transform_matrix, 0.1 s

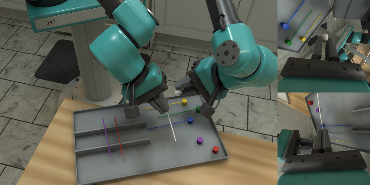R 768 43 110, 36 51 -78, -17 -79 -59, 1. L 732 120 108, -50 -54 -68, -55 -41 72, 13. Camera 1149 -158 659, -61 22 -76, 34 94 0
right matrix: 0.916 -0.175 0.361 0.768 -0.350 -0.788 0.506 0.043 0.196 -0.590 -0.783 0.110; gripper: 0.001
left matrix: 0.671 -0.552 -0.496 0.732 -0.736 -0.413 -0.537 0.120 0.091 0.725 -0.683 0.108; gripper: 0.013

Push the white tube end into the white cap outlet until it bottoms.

right matrix: 0.914 -0.171 0.367 0.770 -0.364 -0.744 0.560 0.051 0.177 -0.646 -0.743 0.116; gripper: 0.000
left matrix: 0.756 -0.437 -0.487 0.724 -0.650 -0.421 -0.632 0.115 0.072 0.795 -0.603 0.114; gripper: 0.000
